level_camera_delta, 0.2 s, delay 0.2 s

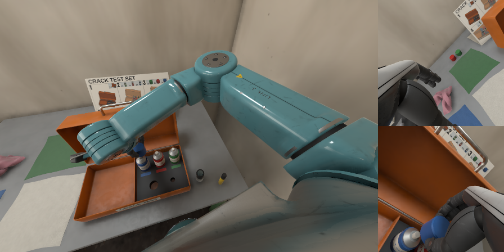R -190 406 246, 1 100 0, -8 0 100, 34, tips 15 21 124, 21 69 125, 4 71 125. L -687 213 4, 0 100 0, 19 0 -98, 96, tips 15 12 123, 21 -106 124, 4 -106 125. Base. Head -26 49. Camera 1406, 0 75 66, 100 0 0

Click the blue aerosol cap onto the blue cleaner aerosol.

R488519496500499501486t503530490i499480494m500489496 L501500500 B500500500
